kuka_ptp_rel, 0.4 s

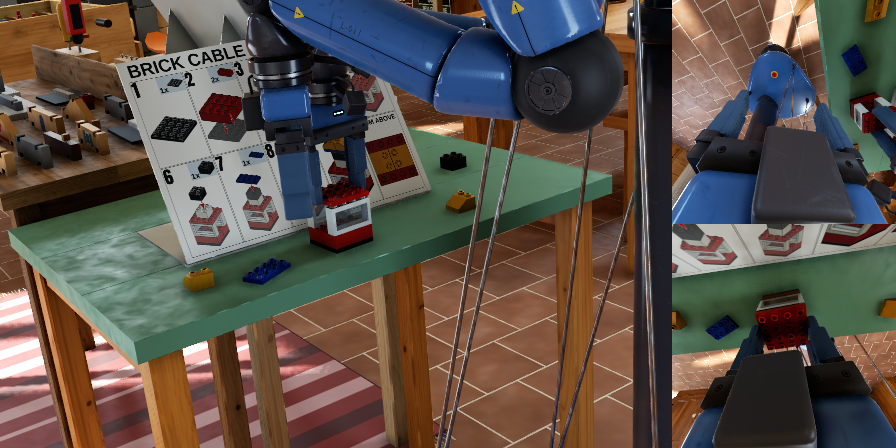R joints -40 2 103 0 -105 57, 360 16 80, 0 0 -100, -29 -96 0, 63. L joints 5 -29 142 0 -113 35, 244 230 154, 0 0 -100, 64 -77 0, 94. Torso joints 717. Base. Camera -399 967 460, 59 -73 -34, -80 -60 -10

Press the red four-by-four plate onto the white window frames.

R: PTP_REL {A1 0.07, A2 0.08, A3 -2.36, A4 0.05, A5 2.17, A6 -0.06}
R: GRIP(52.9)
L: PTP_REL {A1 0.16, A2 0.41, A3 -0.24, A4 0.03, A5 -0.30, A6 -0.15}
